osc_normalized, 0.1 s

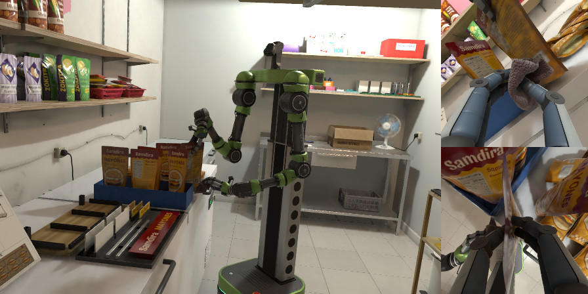R 470 -176 1101, 43 1 -90, 3 -100 1, 0, tips 0 -8 148, 12 2 146, -12 5 147. L 427 -53 940, 61 -77 21, -43 -54 -73, 0, tips 0 11 145, 12 -7 147, -12 -6 147. Base. Camera 1457 1576 1477, -55 -82 -17, -83 55 6

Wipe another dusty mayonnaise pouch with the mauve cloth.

[0.000, 0.000, 0.000, 0.000, 0.000, 0.000, 1.00, 0.000, 0.000, 0.000, 0.000, 0.000, 0.000, 0.000, 0.000, 0.000, 0.000, 0.000, 0.000, 0.000, 0.000, 0.000, 1.00, 0.000, 0.000, 0.000, 0.000, 0.000, 0.000, 0.000, 0.000, 0.000, 0.000, 0.000, 0.000]
